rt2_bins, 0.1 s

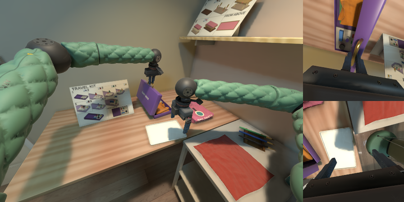R 520 -220 151, 0 0 -100, -98 -20 0, 110. L 900 -127 235, 24 8 -97, -29 96 1, 14. Base. Camera 151 -18 548, 83 -12 -54, -15 -99 0

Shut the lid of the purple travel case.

0 128 128 128 128 128 128 0 132 114 121 127 128 128 255 128 128 128
